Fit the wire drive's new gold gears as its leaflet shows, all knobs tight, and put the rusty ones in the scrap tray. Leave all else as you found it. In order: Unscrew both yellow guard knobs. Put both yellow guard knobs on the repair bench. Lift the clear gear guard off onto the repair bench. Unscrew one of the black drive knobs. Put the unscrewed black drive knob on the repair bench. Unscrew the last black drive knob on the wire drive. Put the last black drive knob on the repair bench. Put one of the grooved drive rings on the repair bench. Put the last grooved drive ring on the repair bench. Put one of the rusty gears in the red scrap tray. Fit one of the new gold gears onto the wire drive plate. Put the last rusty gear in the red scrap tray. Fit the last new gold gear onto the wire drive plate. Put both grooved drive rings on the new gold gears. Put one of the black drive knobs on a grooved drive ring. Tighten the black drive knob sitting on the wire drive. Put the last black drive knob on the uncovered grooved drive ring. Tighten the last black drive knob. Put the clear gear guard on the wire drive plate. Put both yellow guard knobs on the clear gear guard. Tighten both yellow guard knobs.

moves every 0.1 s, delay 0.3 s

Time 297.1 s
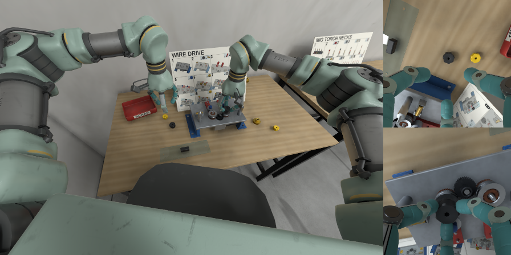C553 R538604355500600500412500548025t500479646i518511646m482510646e589546306 L470592350500600500408500540050t500533646i529483647m471483646e403535325

R501498499500423500500t500517492i479486488m520490489
R500498499500423500500t500518490i477485485m522488486
R500498499500422500500t500520489i475483483m524487484
R500497499500422500500t500519490m524487485
R500497499500422500500t500520489m525487484
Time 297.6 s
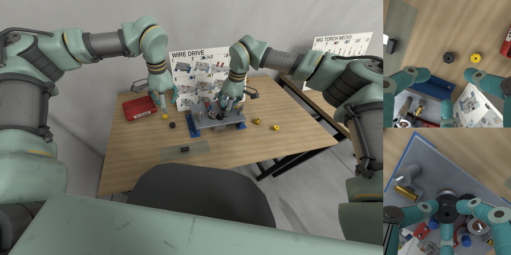C553 R538604355500600500411500454025t500479646i518511646m483510645e589541306 L470592350501600500408500540050t500533646i529483647m471483646e403535325

R501497499500422501500t500521489i473482481m526486483
R501497499500423501500
R501497499500423501500i473481481
R501497499501423500500i474481481
R501497499501422500500
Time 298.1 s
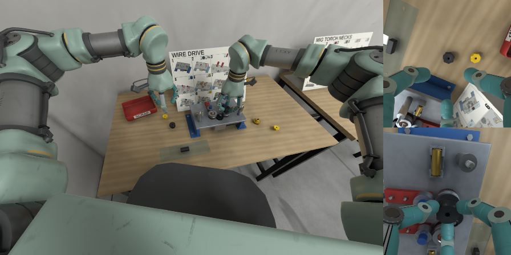C553 R538604355500600499507499400024t500480645i517511646m483510645e588536306 L470592350500600500408500540050t500533646i529483647m471483646e403535325

R501497499501422500500
R500497500500422500500
R500497500500422500500
R500497500500422500500
R501497500500422501500
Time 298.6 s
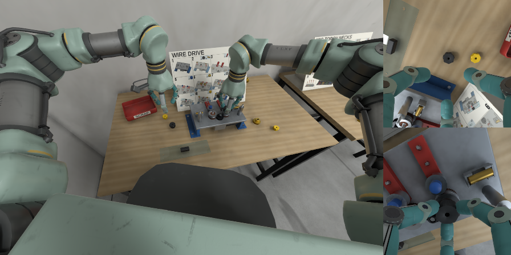C553 R538604355500600500590500456024t500480645i517511646m483510645e587533305 L470592350500600500408500540050t500533646i529483647m471483646e403535325

R500497500500422501500
R500497500500422501500
R500497499500422500500
R500497499501423500500
R500497499501423500500
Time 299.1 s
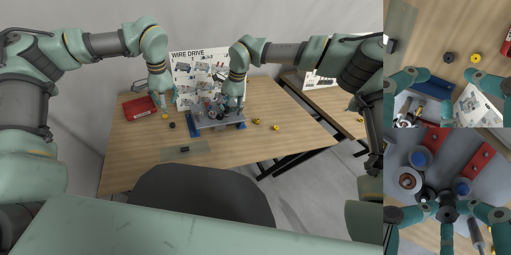C553 R538604355500600500583500556024t500480645i517511646m483510645e586530305 L470592350500600500408500540050t500533646i529483647m471483646e403535325

R500497499500426500500
R500497499500445500500i475481482m526488483
R500497499500468500500
Rt500519490i478482484m523489486
Rt500520490i476482483m524488485
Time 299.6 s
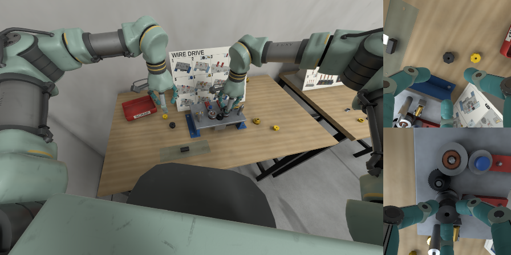C553 R538604355500600500506500600024t500480645i518511646m483510645e585528305 L470592350500600500408500540050t500533646i529483647m471483646e403535325

Rt500519490i477482484m523489486
Rt500515493i482485489m518491490
Rt500508497i490492495m510496496
Rt500501500i499500500m501500500
R500497499500513500500t500499500i501501500m499501500
R500497499500535500500t500498500i502501500m498501500
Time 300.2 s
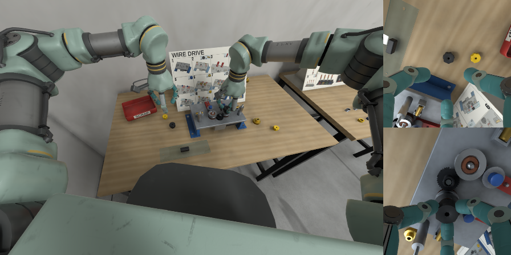C553 R538604355500600500487500599026t500478646i519510646m483510646e585528305 L470592349500600500408500540050t500533646i529483647m471483646e403535325

R500498499500556500500t500497499i503502499m497502499
R500498499500570500500t500497499
R500498498500575500500m497501500
R500498498500577500500i502501500m497501500
R500498498500578500500t500498501i502501501m497501501
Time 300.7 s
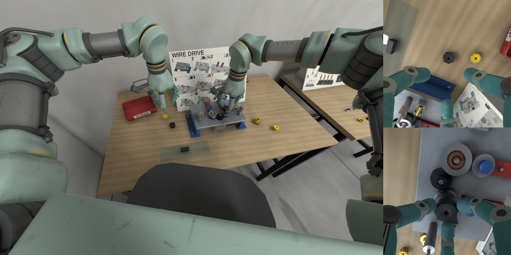C553 R538603356500600500533500594033t500475646i522512646m480512645e585528305 L470592350501600500408500540050t500533646i529483647m471483646e403535325

R500499498500578500500i502501501e501510502
R500498499500578500500i502501501m498501501
R501499499500578500500t500499500
R501499499500577500500
R501499498500577500500
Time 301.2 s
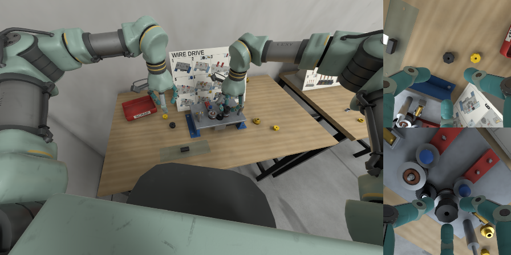C553 R538603355500600500600500508039t500472647i524514647m476514646e586530305 L470592350500600500408500540050t500533646i529483647m471483646e403535325

R501498498500577500500
R500498498500578500500
R500499499500578500500
R500499499500578500500
R500499499500578499500
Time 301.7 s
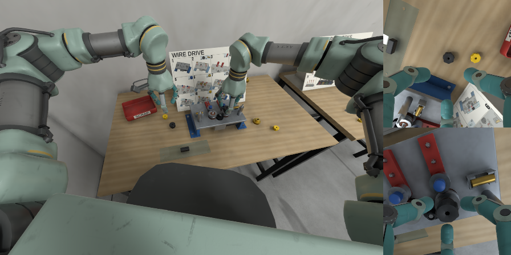C553 R538603355500600500566500425040t500471646i525514647m476514646e587533305 L470592350500600500408500540050t500533646i529483647m471483646e403535325

R500499499500578500500
R500499498500577500500e501515502
R500499498500577500500
R501498499500577500500
R501499499500578500500
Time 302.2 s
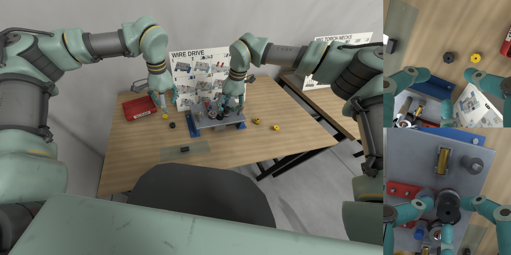C553 R538603355500600500458500409040t500471646i525514647m476514646e588537306 L470592350501600500408500540050t500533646i529483647m471483646e403535325

R501499499500578500500
R500499498500578500500
R500499499500578500500
R500498499500578500500
R500499499500565500500
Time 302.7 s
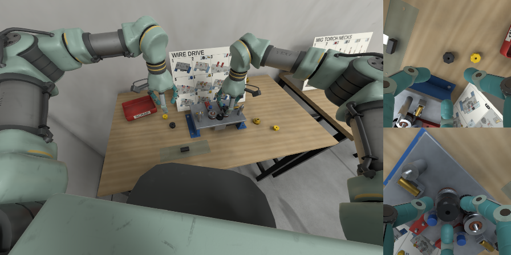C553 R538603355500600500400500491040t500471646i525514647m476514646e589542306 L470592350500600500408500540050t500533646i529483647m471483646e403535325

R500499499500543500500
hold
hold
hold
hold
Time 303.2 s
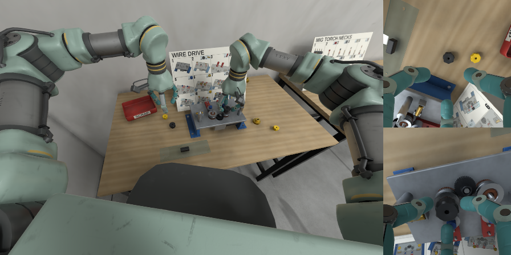C553 R538603355500600500417500556040t500471646i525514647m476514646e589546306 L470592350500600500408500540050t500533646i529483647m471483646e403535325

R501500498t500503500i496498500m503498500
R501501498t500504500i495498500m504498500
Rt500504500i495498500
Rt500504500i495497500m504498500
R500499498t500504500m504498500
R500499498500496500500t500504500i500499499
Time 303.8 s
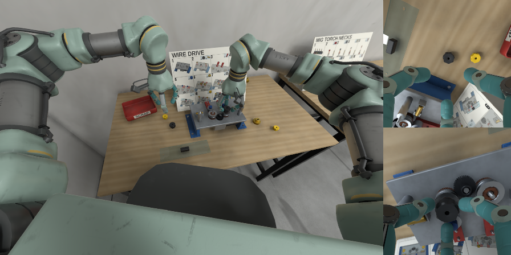C553 R538604355500600500418500557032t500475646i520512647m479512646e589546306 L470592350500600500408500540050t500533646i529483647m471483646e403535325

R500499498500477500500t500504498i492495496m507496497
R500499499500454500500t500511495i483490491m515491492
R500499499500435500500t500513493i480488489m519490489
R501498499500426500500t500513494m520490489
R501498499500423500500t500515492i479488487m522489487
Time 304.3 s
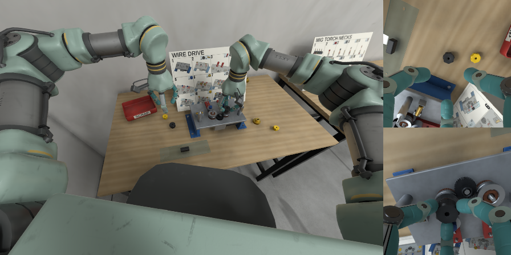C553 R538604355500600500406500533026t500479646i518510646m481510646e589545306 L470592350500600500408500540050t500533646i529483647m471483646e403535325

R501498499500423500500t500518491i475486484m526487484
R500498499500422500500t500521489i472484481m529485481
R500497499500422500500t500522488i470483479m531485479
R500497499501422500500
R500497499501422500500
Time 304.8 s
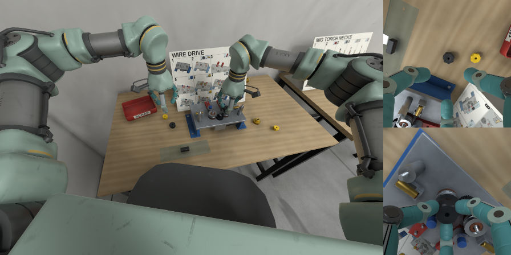C553 R538604355500600500417500445025t500480645i517510646m482509646e589540306 L470592350500600500408500540050t500533646i529483647m471483646e403535325

R500497499501422500500
R500497498500423500500
R500497499500423500500
R500497499500423500500
R500497499500422500500
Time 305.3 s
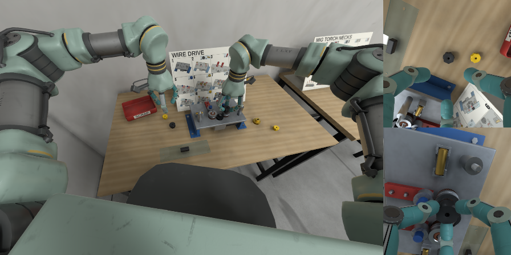C553 R538604355500600500517500401024t500480645i517510646m482509646e588535305 L470592349500600500408500540050t500533646i529483647m471483646e403535325

R500497498500422500500
R501497498500422501500
R501497498500422501500
R501497499500422501500m532486478
R501497499500422500500
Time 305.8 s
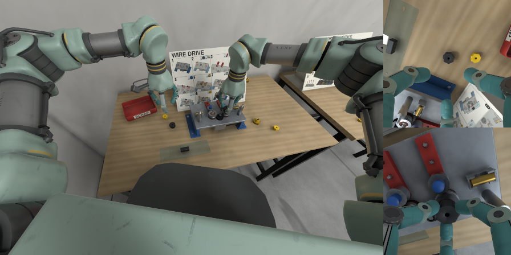C553 R538604355500600500590500456024t500480645i517510646m482510646e587532305 L470592349500600500408500540050t500533646i529483647m471483646e403535325

R500497499500423500500
R500497499500423500500
R500497499500423500500
R500497499500422501500
R501497499500422501500
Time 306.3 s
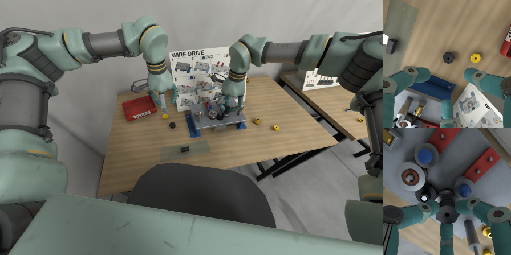C553 R538604355500600500577500564024t500480645i518510646m482510646e586529305 L470592349501600500408500540050t500533646i529483647m471483646e403535325

R501497499500426500500
R500497499500445500500
hold
R500497499500487500500
hold
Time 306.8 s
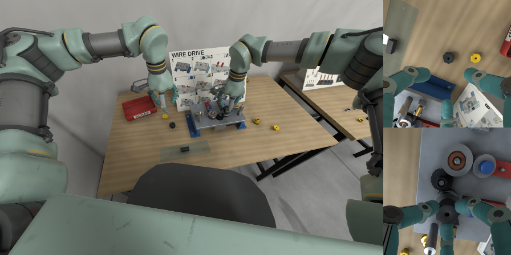C553 R538604355500600500494500600024t500480645i518510646m482510645e585527305 L470592350500600500408500540050t500533646i529483647m471483646e403535325

Rt500519490i472486482m529488481
Rt500515493i476488487m525490486
Rt500508497i487494495m513495494
Rt500501500i500499500m501500500
R500497499500513500500t500499500i501500500m499501500
R500498498500535500500t500498499i502501499m498501499
R500498498500557500500t500497499i502502499m497502499
